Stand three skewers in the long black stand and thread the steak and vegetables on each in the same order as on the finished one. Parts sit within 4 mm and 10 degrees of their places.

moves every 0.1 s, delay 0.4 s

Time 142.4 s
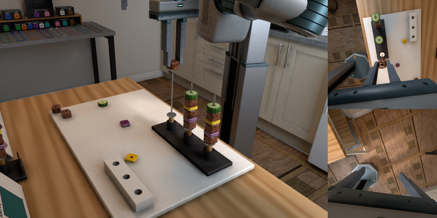C527 R445552660500600500492500600128e498463723 L506562445500600500416500445030e585522426

L501499502
hold
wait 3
L501504502
L501511502
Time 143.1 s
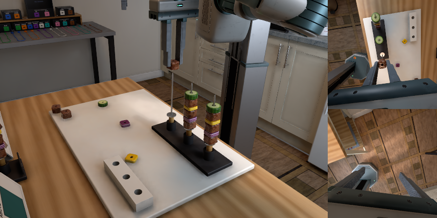C527 R445552660500600500492500600128e499463723 L506562446500600500416500445030e584522426

L501518502
L501523501
L501533500
L501543500
L501552501
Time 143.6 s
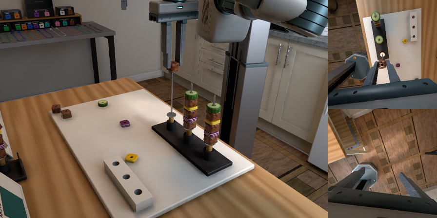C527 R445552660500600500492500600128e499463723 L506564446500600500416500445030e585522426

L501556501
L501556501
L502552501
L502541501
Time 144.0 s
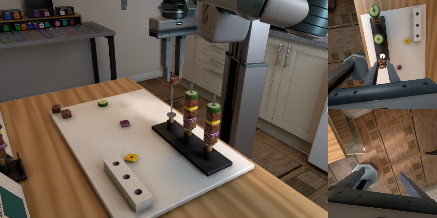C527 R445552660500600500492500600128e499463723 L506575446500600500416500445030e587524426

L501528501
L501515501
hold
hold
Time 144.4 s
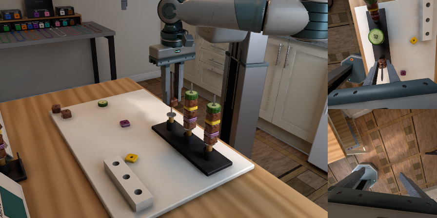C527 R445552660500600500492500600128e499463723 L506594446501600500416501445030e589526426

hold
hold
L501498500500500500520
L500496500
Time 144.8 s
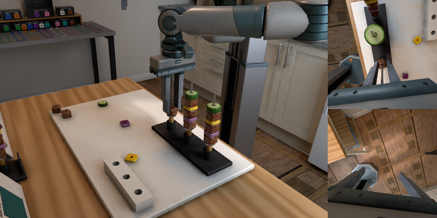C527 R445552660500600500492500600128e499463723 L506599446500600500416500445030e589526426

L500487500
L500475501
L501458501500501500500
L501444501
L500435501500502500500
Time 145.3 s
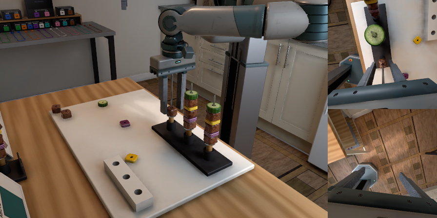C527 R445552660500600500492500600128e499463723 L506599446500600500416500445050e589526426

L496433502500503500500
L488436504500504499500
L478444507e461485497
L464467511500503499500e453484497
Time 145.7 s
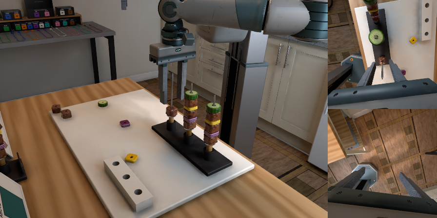C527 R445552660500600500492500600128e498463723 L506588446500600500416500446050e589525426

L455494513500503500500
L453522513499503500500
L457540512499503500500
L462552511500503500500
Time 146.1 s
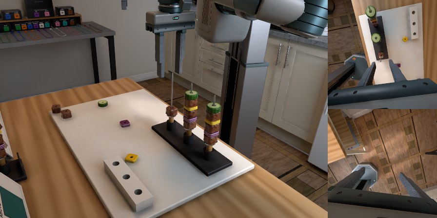C527 R445552660500600500492500600128e498462723 L503568447500600500414500449050e582522425

L464556509500503501500
L466558509500504501500
L466559509e466511504
L468559509500503501500e467512504
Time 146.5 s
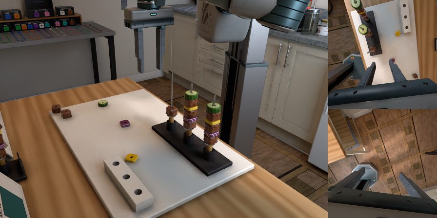C527 R445552660500600500492500600128e499463723 L488570450501600500412501452050e567519425

L471558508500503501500e468512505
L479550506
L488540504
L495525502
